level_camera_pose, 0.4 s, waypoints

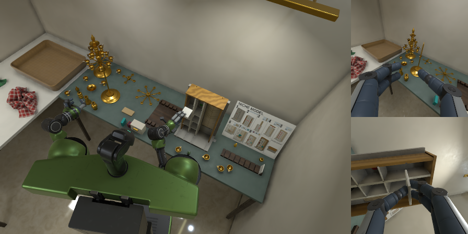R 119 1132 785, 69 -12 72, -7 -99 -10, 0, tips 0 -9 144, 12 7 146, -12 7 146. L -514 1055 797, -12 35 93, 99 0 13, 34, tips 0 26 145, 12 -25 147, -12 -25 146. Base. Camera 2276, 5 83 56, 100 -6 0
R530783446569488572493401490000t500500500i500500500m500500500 L372764449488535593599500513034t500500500i500500500m500500500 B500500500

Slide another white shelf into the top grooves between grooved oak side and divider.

R530782451568487572491401491000t500519490i500482491m500484492 L372764449488535593599501513034
